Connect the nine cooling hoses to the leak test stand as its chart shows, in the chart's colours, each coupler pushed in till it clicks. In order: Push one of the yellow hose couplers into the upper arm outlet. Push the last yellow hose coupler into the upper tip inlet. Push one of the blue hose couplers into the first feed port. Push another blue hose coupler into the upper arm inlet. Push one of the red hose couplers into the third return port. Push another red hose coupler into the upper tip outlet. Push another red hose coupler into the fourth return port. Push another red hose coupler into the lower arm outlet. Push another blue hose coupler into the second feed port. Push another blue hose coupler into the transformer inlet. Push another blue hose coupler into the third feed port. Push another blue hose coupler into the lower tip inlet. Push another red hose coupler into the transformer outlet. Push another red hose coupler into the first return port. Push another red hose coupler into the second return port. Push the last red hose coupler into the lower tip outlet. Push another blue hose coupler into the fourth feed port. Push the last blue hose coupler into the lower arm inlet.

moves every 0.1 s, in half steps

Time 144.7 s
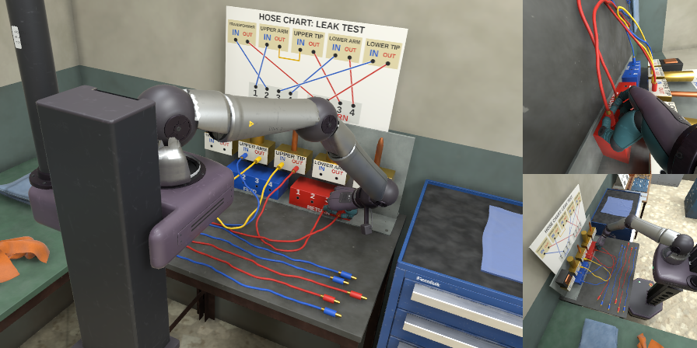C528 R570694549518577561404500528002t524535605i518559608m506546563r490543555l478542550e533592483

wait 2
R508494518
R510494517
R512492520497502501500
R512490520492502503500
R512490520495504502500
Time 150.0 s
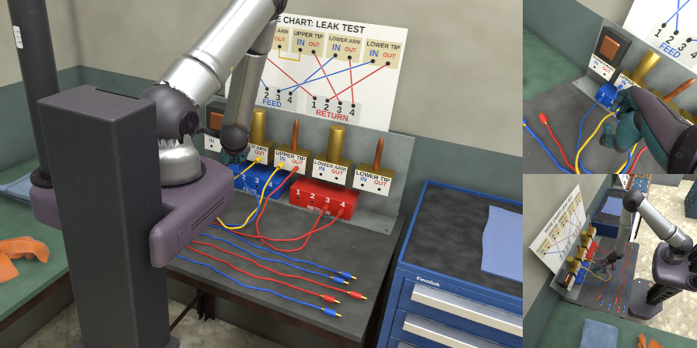C528 R477661555479596519524486596015t517526606i517568608m506544574r490540566l479539559e500531501

R369506515483552536500
R372524514483552536500
R379552512486550535500
R410592510490538526500
R443624503493524517500
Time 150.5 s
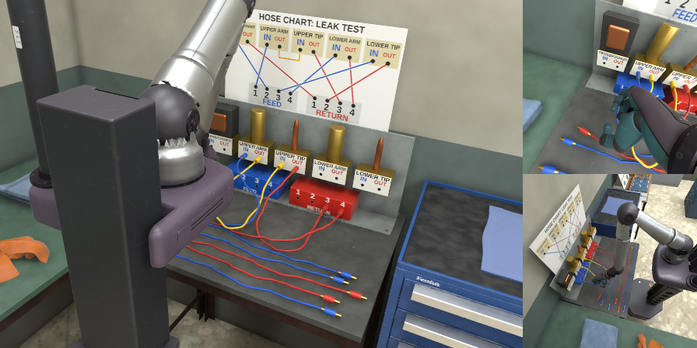C528 R453668558463591520555505583015t517526606i517568608m506544574r490540566l479539559e484538512

R474632500
R490622498
R499596497
R500570496
R501542496
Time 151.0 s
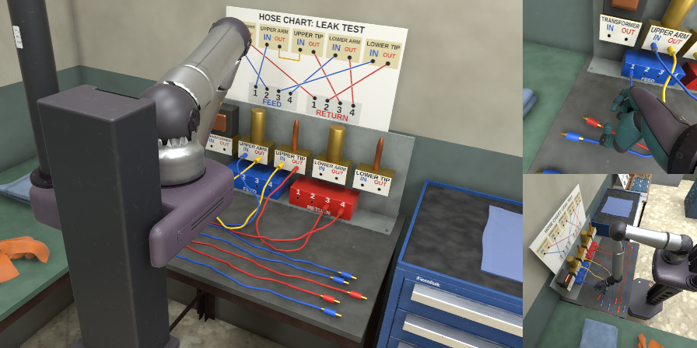C528 R449690559461590520559508580015t517526606i517568608m506544574r490540566l479539559e484559520

hold
hold
hold
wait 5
R503498497
hold
